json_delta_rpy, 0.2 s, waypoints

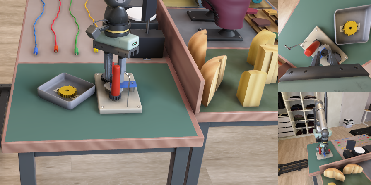R 556 -68 59, 0 -9 -100, -75 65 -6, 27. Camera 426 -1066 642, 17 83 -53, 99 -15 8

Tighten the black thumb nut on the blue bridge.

{"arm": {"position": {"x": -0.3, "y": -2.4, "z": 0.0}, "rotation": {"roll": 0.3, "pitch": 2.5, "yaw": 25.5}}}
